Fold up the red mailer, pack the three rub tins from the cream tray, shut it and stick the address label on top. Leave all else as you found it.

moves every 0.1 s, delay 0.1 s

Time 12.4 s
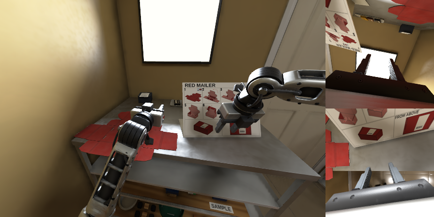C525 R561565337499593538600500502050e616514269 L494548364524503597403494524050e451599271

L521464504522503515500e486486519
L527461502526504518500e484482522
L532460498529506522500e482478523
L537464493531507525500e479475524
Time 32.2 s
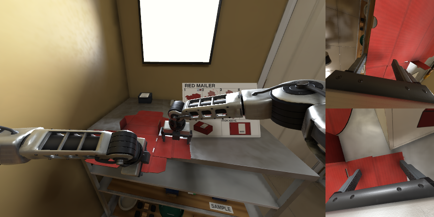C525 R518597359505595531599500484110e572522304 L481597329508588548514452586072e405543293

L501481508499500500500
R500515499499500500500 L502479511
L504476516
L505474522502501497500
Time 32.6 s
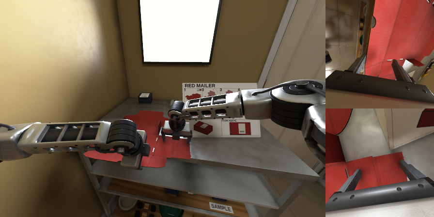C525 R518597359506595532599500483110e572522304 L481588331507588546515453587073e406539294

L506476529502503493500
L505482534501505490500
L506488538500505490500
L506495538500504492500
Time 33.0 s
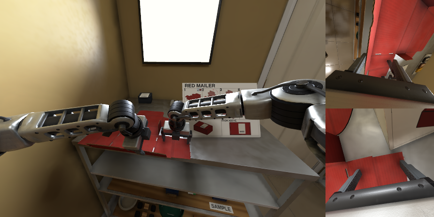C525 R518597359506594532598500483110e571522304 L483580340516587547515451586073e405538293

L506503537501503495500e508501505
L505509532e510502506
L504512525501500499500
L503513519
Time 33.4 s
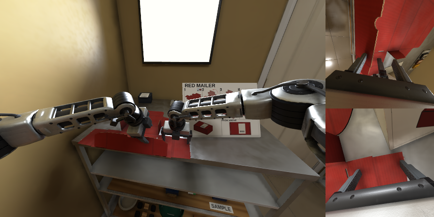C525 R518597359506594532598500483110e571522304 L485580354525586545515450586073e408539295

L502511514
L501508510
L501507508
hold
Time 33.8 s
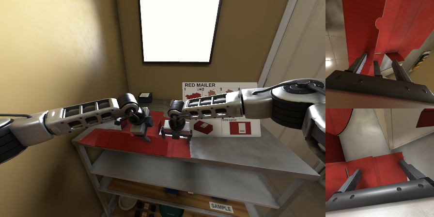C525 R518596359506594533598500482110e571522304 L486582359525586545514451586073e411540297

hold
hold
hold
hold
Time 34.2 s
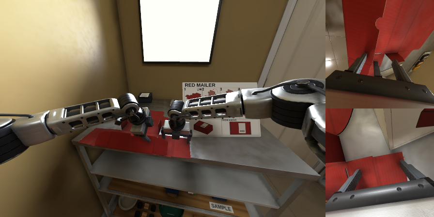C525 R518596359506594533598500482110e571522304 L486583359525586545514451586073e411540297

hold
hold
hold
hold
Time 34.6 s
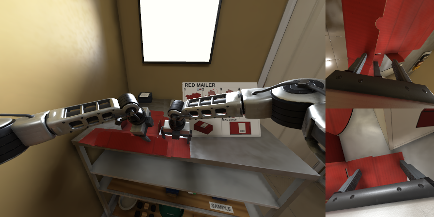C525 R518596359506594533598500482110e571522304 L486583359525586545514451586073e411540297

hold
hold
hold
hold
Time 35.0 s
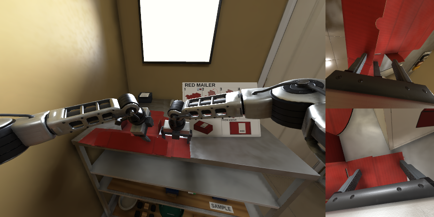C525 R518596359506594533598500482110e571522304 L486583359525586545514451586073e411540297

hold
hold
hold
hold
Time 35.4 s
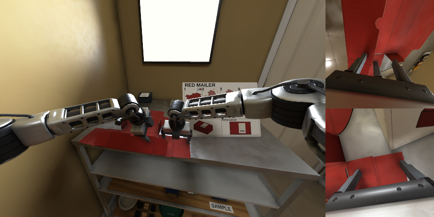C525 R518596359506594533598500482110e571522304 L486583359525586545514451586073e411540297

hold
hold
hold
hold
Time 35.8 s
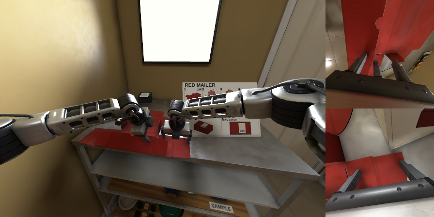C525 R518596359506594532598500482110e571522304 L486583359525586545514451586073e411540297

hold
hold
hold
hold
hold
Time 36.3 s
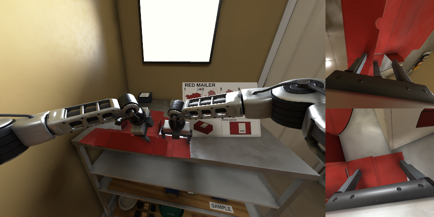C525 R518596359506594532598500482110e571522304 L486583359525586545514451586073e411540297

hold
hold
hold
hold
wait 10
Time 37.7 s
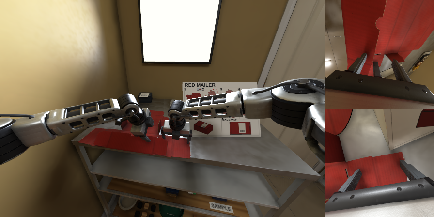C525 R518596359506594532598500482110e571522304 L486583359525586545514451586073e411540297

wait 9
L500501503500500500500
L500491499497500502500
R500512498 L499479495493500505500
R501495499 L498469489489499508500
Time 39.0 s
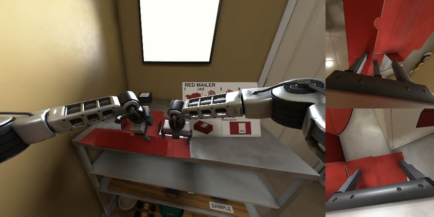C525 R518596359506595532598500482110e572521304 L486579358522589541516456588072e413537297

R501476499498499500500 L492467484486497510500
R500457501 L469477485489496512500
R499451499500502500500 L443491490493496514500
R495457496501511501500 L428501495494496514500
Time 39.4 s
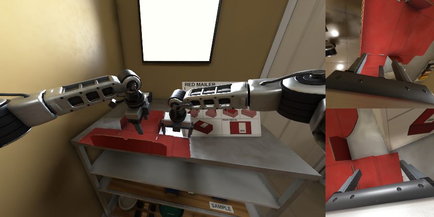C525 R518584358506595531598500482110e572517302 L476569353507596528517471594072e415530298

R491465491502520501500 L427502496495497514500
R488478485502529501500e479479497 L428502495495497514500
R485490481502535501500e473484499 L429502494495496514500
R484497480503538501500 L430504495495496514500
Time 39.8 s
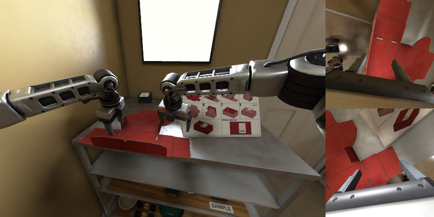C525 R513572353516594529584503445110e565507300 L442571350483597519517483597072e401528289

R485499480503538501500 L436508496496496513500
R485499480503538501500 L456517497497497509500
R484500480503538501500 L478528498499499505500
R483502480503538501500 L493533500500500502500
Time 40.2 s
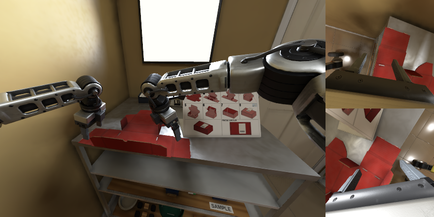C525 R507571345528594522548506413110e556506300 L423576349470594514515490598072e395529285

R484507480503536501500 L498531500
R489517485502526501500 L501519500
R494527491501515501500
R498531496
